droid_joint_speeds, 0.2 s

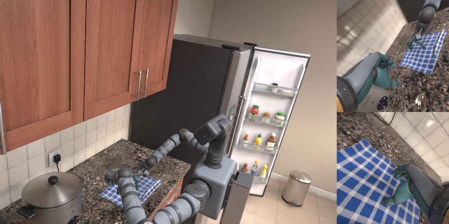R joints 96 27 -122 98 46 -52 91, 516 -69 927, 2 0 -100, 100 7 2, 83, tips 15 -2 124, 21 96 125, 4 96 126, -13 96 122, -28 97 106. L joints 91 79 -78 121 94 -51 3, 431 190 1113, 16 -14 -98, -75 63 -21, 38, tips 15 -20 125, 21 -74 125, 4 -73 125, -13 -73 121, -27 -76 109. Torso joints 790. Camera -118 1004 1886, 37 -86 -35, -89 -43 14

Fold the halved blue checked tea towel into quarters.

[0.03, 0.02, 0.01, 0.03, 0.02, -0.01, -0.01, 0.19, 0.006, 0.010, -0.001, 0.000, -0.016, 0.000, 0.001, -0.011, -0.001, 0.000, -0.010, 0.000, 0.000, -0.006, 0.004, 0.00, 0.00, 0.00, 0.00, 0.00, 0.00, 0.00, 0.60, 0.000, 0.000, 0.000, 0.000, 0.000, 0.000, 0.000, 0.000, 0.000, 0.000, 0.000, 0.000, 0.000, 0.000, 0.000, 0.000]
